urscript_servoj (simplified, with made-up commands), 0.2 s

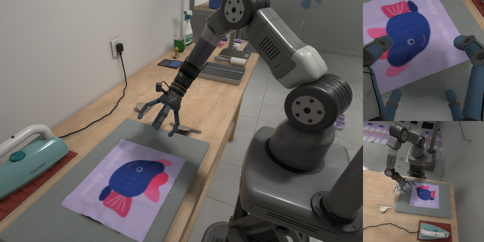R joints 25 49 99 61 59 -5, 440 -6 129, 24 71 -67, 49 -68 -54, 102, tips 0 -58 123, 58 0 123, 0 58 123, -58 0 123. Torso joints 328. Camera 140 502 585, 30 -74 -60, -92 -40 3
servoj([0.4319, 0.8564, 1.7283, 1.0568, 1.0212, -0.0917])
rq_move(48)
set_thumb([0.000, -0.058, 0.123])
set_index([0.058, 0.000, 0.123])
set_middle([0.000, 0.058, 0.123])
set_ring([-0.058, 0.000, 0.123])
set_torso([0.328])

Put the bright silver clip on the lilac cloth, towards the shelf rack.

servoj([0.5532, 0.9262, 1.5698, 0.8649, 1.1763, -0.1063])
